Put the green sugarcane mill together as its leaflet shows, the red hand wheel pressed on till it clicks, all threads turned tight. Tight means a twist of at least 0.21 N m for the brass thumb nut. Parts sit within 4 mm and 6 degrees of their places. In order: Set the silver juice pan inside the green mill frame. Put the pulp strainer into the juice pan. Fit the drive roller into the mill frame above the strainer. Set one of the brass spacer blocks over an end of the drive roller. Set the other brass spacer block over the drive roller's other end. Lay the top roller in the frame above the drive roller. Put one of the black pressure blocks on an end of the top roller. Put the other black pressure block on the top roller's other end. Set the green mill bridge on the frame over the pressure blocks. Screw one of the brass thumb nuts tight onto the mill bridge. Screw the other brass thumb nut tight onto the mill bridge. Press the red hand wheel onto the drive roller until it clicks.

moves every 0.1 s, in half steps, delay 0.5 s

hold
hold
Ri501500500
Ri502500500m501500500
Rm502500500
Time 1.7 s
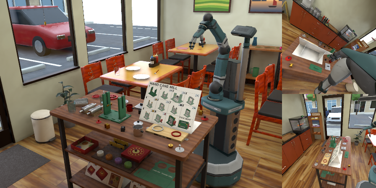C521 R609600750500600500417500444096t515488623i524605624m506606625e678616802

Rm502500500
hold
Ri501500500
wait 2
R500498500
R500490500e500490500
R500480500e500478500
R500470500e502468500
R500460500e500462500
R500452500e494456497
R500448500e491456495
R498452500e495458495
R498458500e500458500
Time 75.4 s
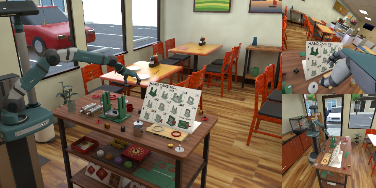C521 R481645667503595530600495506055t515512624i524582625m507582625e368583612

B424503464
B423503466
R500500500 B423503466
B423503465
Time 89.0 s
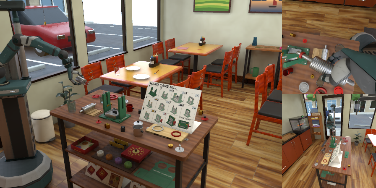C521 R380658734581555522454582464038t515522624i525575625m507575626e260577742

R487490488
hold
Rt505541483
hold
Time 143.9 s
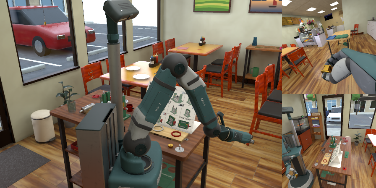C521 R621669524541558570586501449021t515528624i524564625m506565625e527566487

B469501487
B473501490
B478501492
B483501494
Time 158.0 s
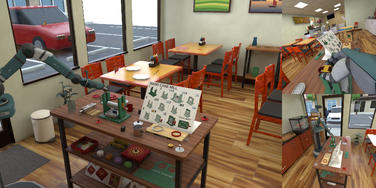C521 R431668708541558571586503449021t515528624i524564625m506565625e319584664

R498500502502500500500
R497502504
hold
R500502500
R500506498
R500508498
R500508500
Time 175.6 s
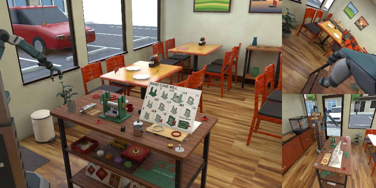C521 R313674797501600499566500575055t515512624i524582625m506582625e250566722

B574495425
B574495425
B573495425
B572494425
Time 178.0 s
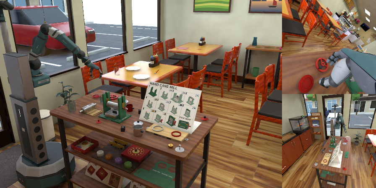C521 R395674802500600499600500493055t515512624i524582625m506582625e298566806

B500499440
B499499454
B499499471
hold
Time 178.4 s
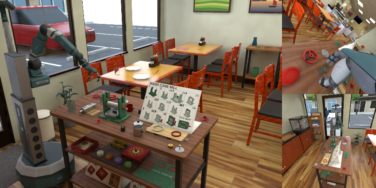C521 R395674775499600499597501476055t515512624i524582625m506582625e298566797

R502500527
hold
hold
hold
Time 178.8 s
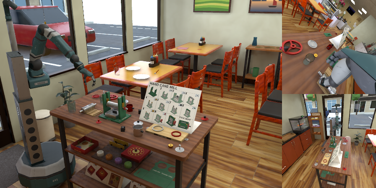C521 R389674753499600500593501462055t515512624i524582625m506582625e295565791

hold
hold
hold
hold
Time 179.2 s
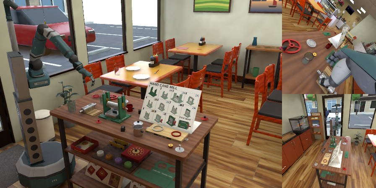C521 R389674755499600500593500463055t515512624i524582625m506582625e295565792

hold
R500502514 B500500500
R499510508498504500500
R499522492498506500500
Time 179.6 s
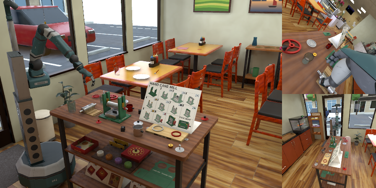C521 R389674754499600500593501462055t515512624i524582625m506582625e295565791

R498538467498510500500
R497554447498514500500
R495562435498514500500
R493562430498514500500
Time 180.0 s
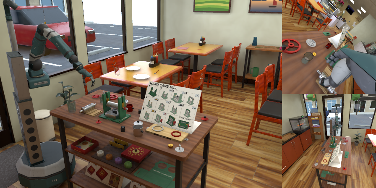C521 R389675753500600500592500462055t515512624i524582625m506582625e295565791

R493560434498514500500
R492556440498514500500
R493542459498510500500
R497528475498506500500
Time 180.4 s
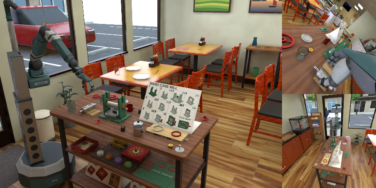C521 R388685741499600500589500454055t515512624i524582625m506582625e302570784

R498516488498504500500
R501508496
hold
hold
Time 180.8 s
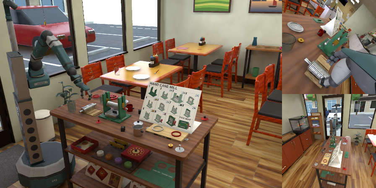C521 R386697727499600500585500447055t515512624i524582625m506582625e308577776

hold
hold
R503500510
R504500515
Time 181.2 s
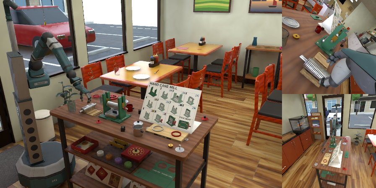C521 R386699724500600499584500445055t515512624i524582625m506582625e309579774

R504502517
R504502517
hold
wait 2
R507514509500502500500
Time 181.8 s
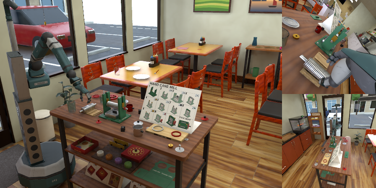C521 R386699725500600499584500446055t515512624i524582625m506582625e309579774

R509530509
R511544508500504498500
R511552508
R509550507
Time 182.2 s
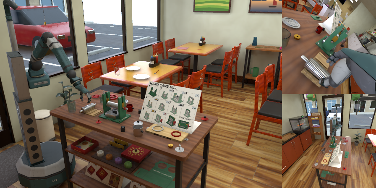C521 R386699725500600500584500446055t515512624i524582625m506582625e309579774

R507544509500502500500
R505532509
R503522510
R503512510
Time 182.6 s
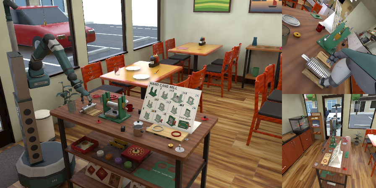C521 R387707725501600501583500444055t515512624i524582625m506582625e313584771

R503506510
hold
hold
Rt500507500i500494500m500494500
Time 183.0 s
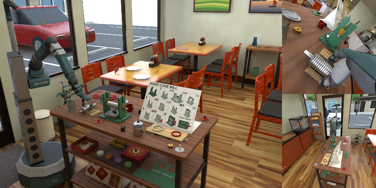C521 R388714725501600501583500444055t515512624i524582625m506582625e317589769

Rt500513500i500488500m500488500
Rt500513500i500488500m500488500
Rt500511500i500501500m500502500
Rt501508499i499497499m500498499
Rt502525493i499488497m500489496
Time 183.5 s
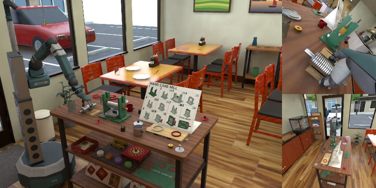C521 R388715725501600501583500444055t515512624i524581625m506582625e317589769

Rt504538485i498477494m499478492
Rt505543481i498475493m499477491
Rt505544481i497475493m499477491
hold
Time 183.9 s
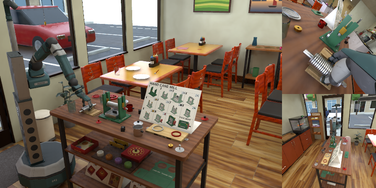C521 R388715725501600501583500444042t515520625i524576626m506576626e317589769

hold
hold
hold
hold
R503496508
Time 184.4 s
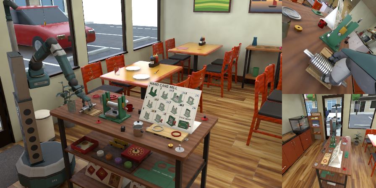C521 R388715725501600501583500444038t515521624i524574625m506574625e317589769

R503494508
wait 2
R503480508
R501464508
R499440506
R496414503498502500500
R489396492498506498500
R480392483498508498500
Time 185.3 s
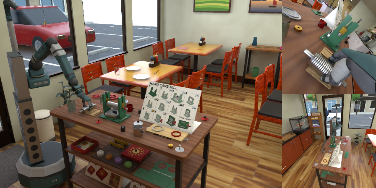C521 R388715725500600501583500444038t515521624i523574625m506574625e317589769

R475394478498510498500
R473394476498510498500
R473392474498510500500
R473392474498510500500
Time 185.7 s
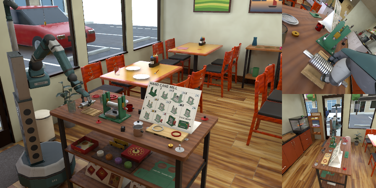C521 R386701723501600501582499443038t515521624i523574626m506574625e310580773

R471394474498510498500
R471394472498510498500
R471394474498510500500
R473400474500510500500
